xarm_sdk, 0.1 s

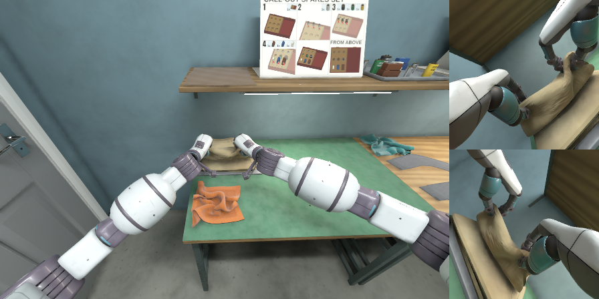R 890 -80 900, 67 1 -74, 63 52 58, 3, tips 24 47 153, 31 71 155, 6 71 154. L 890 89 901, 67 1 -74, -72 24 -65, 4, tips 22 -47 152, 30 -71 154, 6 -71 154. Base. Head 0 37. Camera 224 0 1402, 80 0 -60, 0 -100 0
right.set_servo_cartesian([890.1, -80.5, 899.9, 142.1, 19.7, 114.6])
right.set_gripper_position(23)
right.move_thumb(24.0, 47.2, 152.5)
right.move_index(30.7, 70.7, 154.6)
right.move_middle(6.2, 71.0, 154.3)
left.set_servo_cartesian([890.1, 88.6, 900.5, -138.8, 9.7, -100.2])
left.set_gripper_position(30)
left.move_thumb(22.1, -46.6, 152.2)
left.move_index(30.2, -71.2, 154.2)
left.move_middle(6.0, -71.3, 153.9)
base.move(0.0, 0.0, 0.0)
head.move(0.0, 37.1)

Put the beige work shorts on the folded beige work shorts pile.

right.set_servo_cartesian([877.5, -81.6, 890.3, 144.7, 19.1, 115.5])
right.set_gripper_position(3)
right.move_thumb(24.8, 71.0, 143.1)
right.move_index(29.3, 53.5, 147.2)
right.move_middle(6.5, 63.3, 150.3)
left.set_servo_cartesian([877.6, 88.6, 891.1, -140.8, 9.4, -100.5])
left.set_gripper_position(3)
left.move_thumb(24.4, -69.4, 143.1)
left.move_index(29.3, -54.6, 147.5)
left.move_middle(6.4, -62.9, 150.1)
